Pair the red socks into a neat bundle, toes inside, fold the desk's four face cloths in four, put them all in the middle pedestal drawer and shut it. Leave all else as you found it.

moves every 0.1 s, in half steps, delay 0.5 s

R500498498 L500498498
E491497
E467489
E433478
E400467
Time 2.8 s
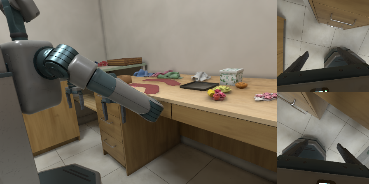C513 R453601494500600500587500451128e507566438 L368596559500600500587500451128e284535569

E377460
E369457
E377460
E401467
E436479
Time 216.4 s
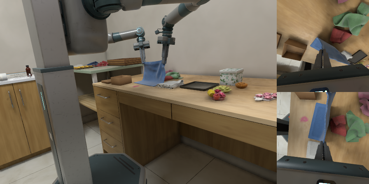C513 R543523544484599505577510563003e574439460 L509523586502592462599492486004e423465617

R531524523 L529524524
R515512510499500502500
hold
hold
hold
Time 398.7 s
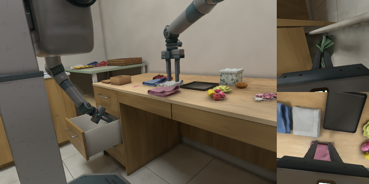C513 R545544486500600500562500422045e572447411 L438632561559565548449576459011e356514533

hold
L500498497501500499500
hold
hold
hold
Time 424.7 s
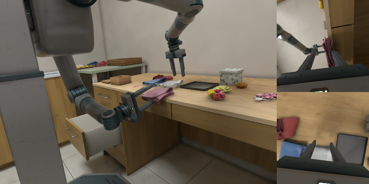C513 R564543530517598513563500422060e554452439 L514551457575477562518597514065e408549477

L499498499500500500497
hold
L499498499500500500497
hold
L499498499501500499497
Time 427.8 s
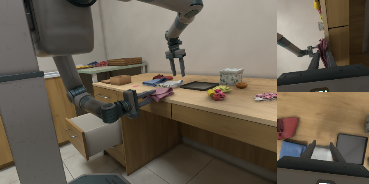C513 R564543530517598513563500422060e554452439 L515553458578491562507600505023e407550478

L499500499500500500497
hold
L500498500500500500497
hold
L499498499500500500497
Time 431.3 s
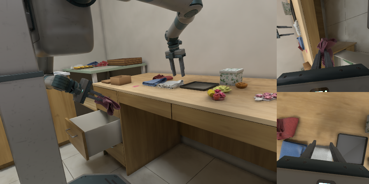C513 R564543530517598513563500422060e554452439 L442564490565555552457583465012e342520517

L442540569492500512500
L441540570492498512500
L439540569494498510500
L439540569493500507500
L441540570495500506500
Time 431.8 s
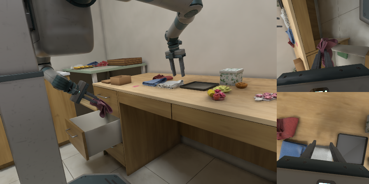C513 R564543530517598513563500422060e554453439 L430573505560564548450577460012e335501531

L438540573495500506500
L438540576
L436538582498500506500
L434538586498500506500
L437538589
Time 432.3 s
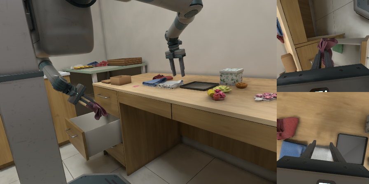C513 R564543530517598513563500422060e554453439 L417582520556569545446572456012e330485537

L440540589497500503500
L449540585497500503500
L455540581
L466540574
L476542570
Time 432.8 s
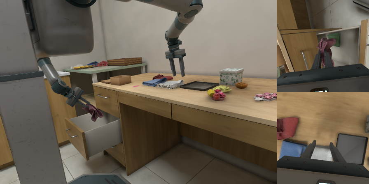C513 R564543530517598513563500422060e554453439 L404590538554572544444569455012e327474540

L487544569e517526505
L499544571503500500500
L510546570504500498500
L521548564503500497500
L533552559503498497500
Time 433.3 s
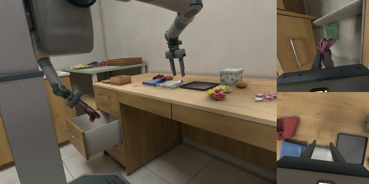C513 R564543530517598513563500422060e554453439 L396600555554573542443568454012e327473540

L545558555504498496500
L554564553507500495500
L558570552507500495500
L561570551507500495500
L560568550505498494500e571586486
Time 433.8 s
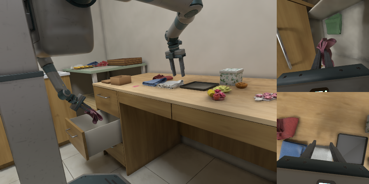C513 R564543530517598513563500422060e555452439 L398610570555571544445570455012e332482540

L554562545
L548556540503498497500
L542548534504500498500
L536542529
L528530522
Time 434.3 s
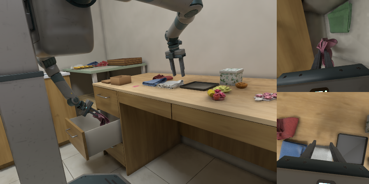C513 R564543530517598513563500422060e555452439 L411625581558567546448575458012e343501537

hold
hold
hold
hold
hold
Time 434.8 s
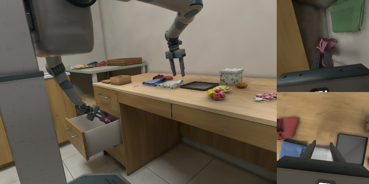C513 R564543530517598513563500422060e555452439 L420636588560565548450576460012e357513534

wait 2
L510500506505500494500
L519502514506500490500
L524506516508500488500
L519510512508500491500
L510514504
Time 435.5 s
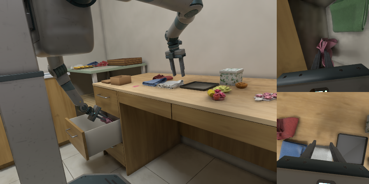C513 R564543530517598513563500422060e555452439 L420637589559565548449576460012e358514534

L504520498
L498524496500500500500
L493526493497498503500
L484526485495500506500
L473524479494498510500
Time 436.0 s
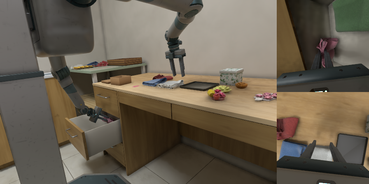C513 R564543530517598513563500422060e555452439 L424639592563559550454581463012e365520531

L464522468491500513500
L460520464488500516500
L460518464487500515500
L461518468488500513500
L466518470489500512500
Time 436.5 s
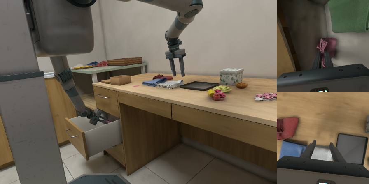C513 R564543530517598513563500422060e555452439 L422645590561562549452579461012e369524528

L466516472489500512500
L469516472489500512500
L469516472489500512500
L470516471489500512500
L469516472491500513500
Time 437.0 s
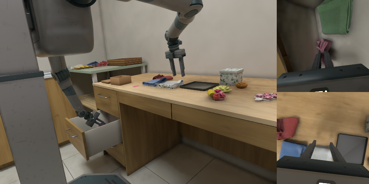C513 R564543530517598513563500422060e554452439 L414650584555571544445570455012e363521529

L469518472492500512500
L466518472492500512500
L467518471491500510500
L470518474491500510500
L479512481493500507500
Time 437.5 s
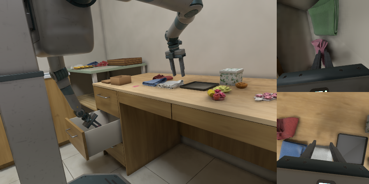C513 R564543530517598513563500422060e554452439 L407654578548579539439562450012e361520530

hold
hold
hold
hold
hold
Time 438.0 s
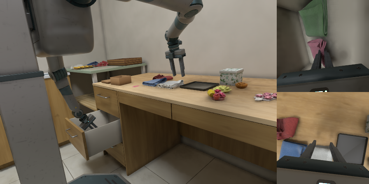C513 R564543530517598513563500422060e554452439 L400658573542584534435554447012e360520529

hold
L500494497
hold
hold
hold
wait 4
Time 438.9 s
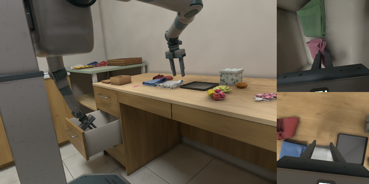C513 R564543530517598513563500422060e554452439 L400658573542584533435554447012e359519529

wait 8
L503498500497500503506
L503498500497500503524
L504498501499502504500
hold
hold
L500496497499500501500
L497496495496498504500
L491494492493498507500
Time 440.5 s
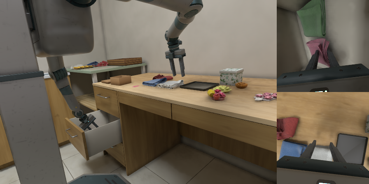C513 R564543530517598513563500422060e554452439 L400658573541585532434552446036e360519530

L486494485491500513500
L482492481488500516500
L483492477485502516500
L480490477485500516500
L479482476487500515500
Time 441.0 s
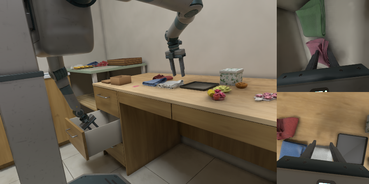C513 R564543530517598513563500422060e554452439 L400658573538587531432549445036e359518530

L475466477489500512500
L475448480
L480432480495500506500
L486422482497500503503
L493418483500500500500
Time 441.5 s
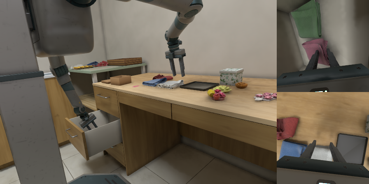C513 R564543530517598513563500422060e554452439 L396657568528593522427536442036e362512538

L500416482505500494505
L507414480509500490500
L511412478510500485503e439446502
L516412476513500482500
L516416476513500482503
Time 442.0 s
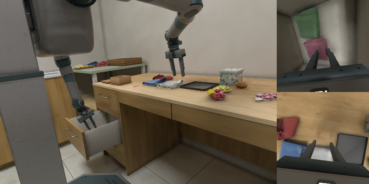C513 R564543530517598513563500422060e555452439 L392644565525595520426532441039e362496549

L517418475513500482500
L518422473513500482504
L520426472514500481500
L519428469514500481503
L519430466514500481500
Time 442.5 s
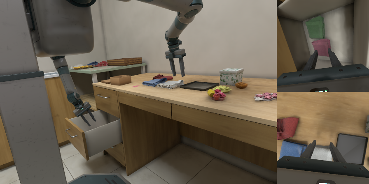C513 R564543530517598513563500422060e554452439 L394626561533590527430543444048e351483551

L518444471513500485500
L510464482
L505484491
hold
hold
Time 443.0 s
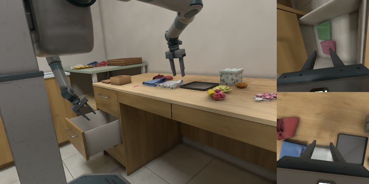C513 R564543530517598513563500422060e554452439 L398611555544582536436557448055e342477549

hold
hold
hold
L499500499
hold
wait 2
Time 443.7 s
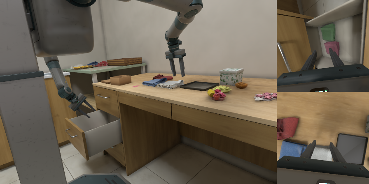C513 R564543530517598513563500422060e554452439 L399607553548579539439561450055e340476548

R500510497 L510488485503502497500
R498524496 L518476473504502493500
R498534496 L526466462506500490500e504504501
R498538496499500501500 L530464457506500490500
R498538496 L534462453509500490500
R498540496 L537462450509500490500
R497534495 L536462444509500490500
